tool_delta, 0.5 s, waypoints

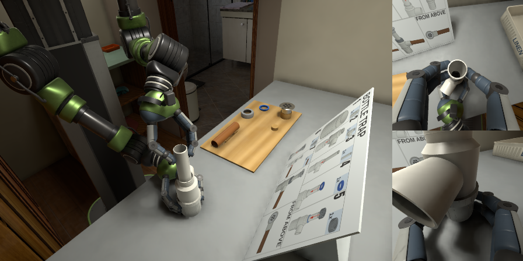R -70 519 390, 45 30 -84, -88 0 -47, 49, tips 0 -33 145, 12 33 146, -12 34 146. L -71 344 387, 32 78 -54, -86 0 -52, 24, tips 0 20 145, 12 -20 146, -12 -21 147. Base. Camera 544, -6 59 81, 100 10 0

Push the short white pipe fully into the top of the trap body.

R500500500500500500485t500532488i500472492m500473493 L482500522500500500485t500488496i500509497m500511497 B500500500
